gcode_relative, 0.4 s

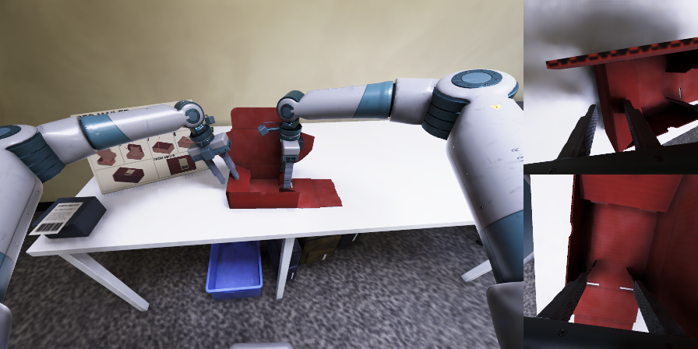R 654 -99 88, 0 0 -100, 100 -1 0, 80. L 659 106 82, 0 -34 -94, -2 -94 34, 46. Base. Head -1 41. Camera 137 -2 546, 76 -2 -65, -2 -100 0

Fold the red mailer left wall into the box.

T1 G91 G1 X0.0 Y0.0 Z0.0 A0.0 B0.0 C0.0 S80.7
T2 G91 G1 X1.0 Y-7.9 Z-5.4 A3.5 B-1.6 C0.0 S45.3
